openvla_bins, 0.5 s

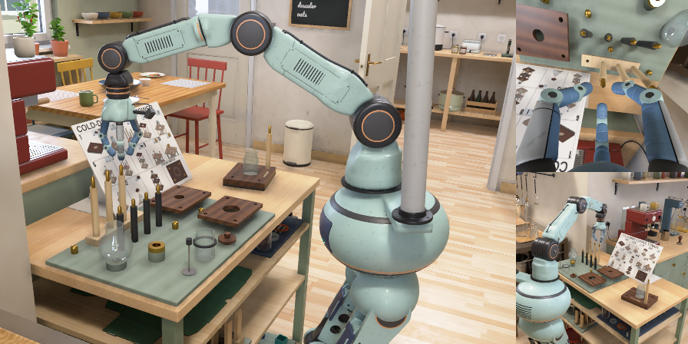R -366 -53 1386, -4 94 34, -72 21 -66, 34, tips 0 -25 147, 22 13 146, -21 12 147. Base. Camera 657, 4 -94 -33

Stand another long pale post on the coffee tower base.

126 136 129 128 127 127 60 128 128 128 128 128 128 128 128 128 128 128 128
